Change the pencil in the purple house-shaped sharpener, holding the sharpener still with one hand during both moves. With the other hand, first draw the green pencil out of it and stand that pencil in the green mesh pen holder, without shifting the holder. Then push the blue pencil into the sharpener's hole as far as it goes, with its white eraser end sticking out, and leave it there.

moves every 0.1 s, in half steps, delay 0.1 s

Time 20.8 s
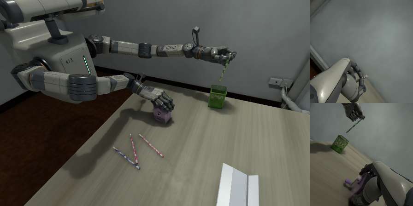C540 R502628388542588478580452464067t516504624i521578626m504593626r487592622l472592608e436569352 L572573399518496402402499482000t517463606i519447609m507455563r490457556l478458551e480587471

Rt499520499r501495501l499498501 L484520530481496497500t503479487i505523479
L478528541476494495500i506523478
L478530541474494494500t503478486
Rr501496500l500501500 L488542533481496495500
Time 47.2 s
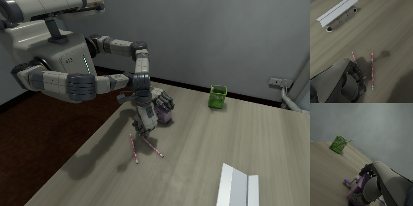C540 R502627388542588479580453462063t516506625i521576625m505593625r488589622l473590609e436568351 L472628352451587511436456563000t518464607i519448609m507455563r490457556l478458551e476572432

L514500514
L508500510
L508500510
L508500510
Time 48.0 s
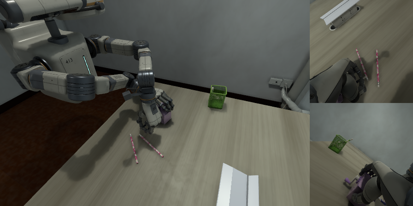C540 R502627387542588478579453461063t516507625i521576625m504593625r488589622l473589609e436567351 L476628357452587511436456563000t518464607i519448609m507455563r490457556l478458551e478572436

L508500510
L508500510
L509502511
L512502513
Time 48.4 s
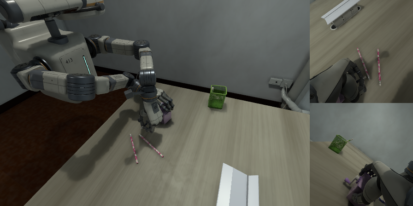C540 R502627387542588479580453462063t516507624i521576625m504593625r488589622l473589609e436567351 L477628358451587511436456563000t518464607i519448609m507455563r490457556l478458551e478573437

R498504494 L514502514
L517500515
L517502515
R496504491 L518502517
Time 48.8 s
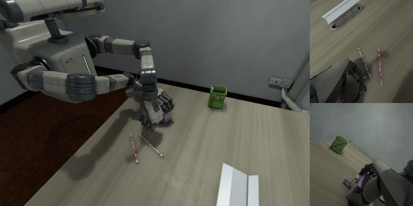C540 R502627388542588479580453462062t516507624i522577625m505593625r488589622l473589609e436567351 L478628359451587511436456564000t519463607i519448609m507455563r490457556l478458551e479573439

R500500500500500500500t492515499 L499500498500500500500
L498500496502498499500
hold
L502500499
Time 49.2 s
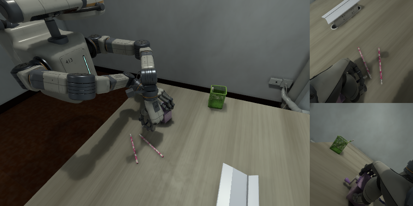C540 R502626388542588479580453462062t514507624i521576625m504593625r488589622l472589609e436567351 L478628360452587511436456563000t520463607i519448609m507455563r490457556l478458551e479573438

hold
Rt495516499r501497500l501498500
L500502500t500478484i506522480
L503502501t499482488i505519484
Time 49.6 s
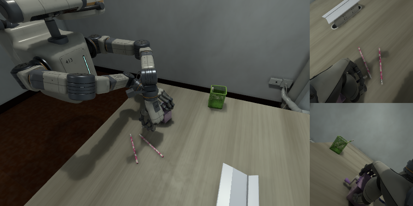C540 R502626388542588479580453462062t514507625i521576625m504592625r488589622l472589609e436567351 L479628359452587511436456563000t520463607i519448609m507455563r490457556l478458551e479573438

Lt498486492i504515488m500500499r499500499l500500499
Rt496517499 L503500503t497490494i503512491
Lt497492495i503510492
Lt497493496i502509493m499500500
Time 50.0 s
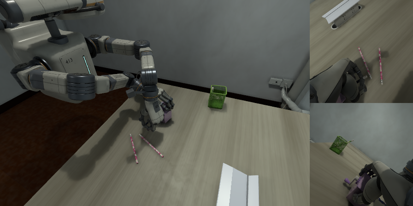C540 R502626388542588479580453462062t514506625i521575625m504592625r488588622l473588610e436567351 L479628359451587511436456563000t519464607i519448609m507455562r490457555l478458550e479573438

Lt497494497i502508494l500500501
Lt498495497i502507495m500500501
Li501506495
Rt497517499r500498500 Li501506496r500500501
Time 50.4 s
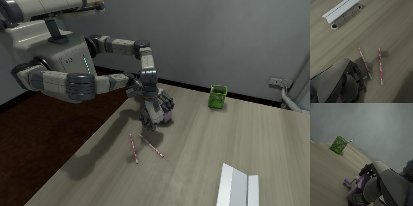C540 R502626388542588479580453463062t514506625i521575625m504592625r488588622l473588610e436567351 L479628360451587511436456563000t518465607i520448609m506455562r489457555l478458550e479573438

L503500501t499495498i499505496m500500501
Rt498512499m500494500 Lt500497499i501504498
Rt499504500i500499500m500498500r500499500l500501500 Lt500499499i500501499r500500499
Rt500499500i500501500m500501500r500502500 Lt500501499i500499500m500500499
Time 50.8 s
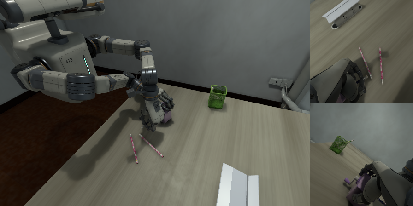C540 R502626388542588479580453462062t515506625i521575625m504592625r488588622l473588610e436567351 L479628360452587511436456563000t517465607i519448608m507455563r489457556l478458551e479573438

Rt499497500i500504500m500503500r500504500l500504499 Lt500503499i500496500
Rt499495500i500507500m500505500r500506500l500505498 Lt500505500i500493500m500501500r500500501
Rt500482498i500529499m500515500r500517500l500512495 Lt500510501i499486500m500501505r500503503l500500503
Rt500484498i500526499m500513500l499517492 Lt500505500i498489499m500502507r500502506l500501504
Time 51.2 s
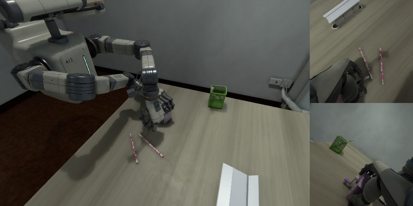C540 R502627388542588479580453462069t515503624i521579625m504595625r488592622l473590609e436567351 L479628360452587511436456563003t517468606i520444608m507455563r490457556l478458551e479573439

Rt501490498i500520498m500508500l499513493 Lm500502507r500501504l501502506
Ri500505499m500501500l500506497 Li499498500m500500506r500500502l501501503
Rm500499500l500501499 Lm500499505r500499504l501500502
Ll500500502
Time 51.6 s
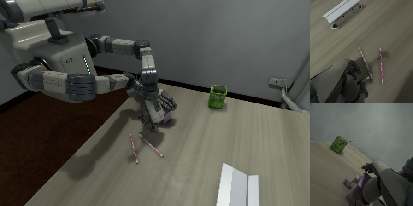C540 R502627388542588479580453462096t515488623i522606624m504607625r488606622l472604603e436567351 L479628360452587511436456563012t517473606i518434607m507458571r490459561l478460556e479573439

hold
Lr500500502
Lr500501501l501500501
hold
Lr500501501l501501501
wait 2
